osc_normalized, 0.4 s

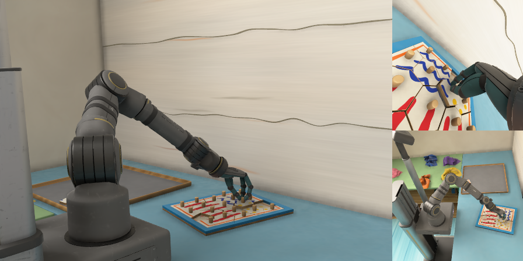R 588 62 802, 18 -11 -98, 91 -36 21, 0, tips 14 36 103, 18 47 106, 0 50 105. Base. Camera -425 -822 1228, 68 72 -16, 72 -69 -3

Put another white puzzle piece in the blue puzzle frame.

[-0.003, 0.000, -0.043, -0.002, -0.013, 0.000, 1.00, 0.000, 0.000, 0.000, 0.000, 0.000, 0.000, 0.000, 0.000, 0.000, 0.000, 0.000, 0.000]
